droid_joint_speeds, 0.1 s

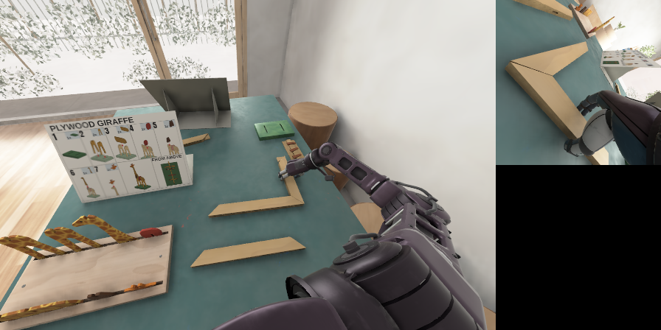R joints 10 63 -15 83 99 -61 -88, 443 -379 817, 26 -8 -96, 30 95 0, 52, tips 10 14 105, 18 78 105, 3 79 106, -8 34 56, -18 32 50. Torso joints 663. Base. Head -24 48. Camera 122 -35 1382, 61 -27 -75, -41 -91 0

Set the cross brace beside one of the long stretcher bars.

[0.00, 0.20, 0.10, 0.23, 0.08, -0.08, 0.23, 0.35, 0.000, 0.000, 0.000, 0.000, 0.000, 0.000, 0.000, 0.000, 0.000, 0.000, 0.000, 0.000, 0.000, 0.000, 0.000, 0.000, 0.000, 0.000, 0.00, 0.00, 0.00]
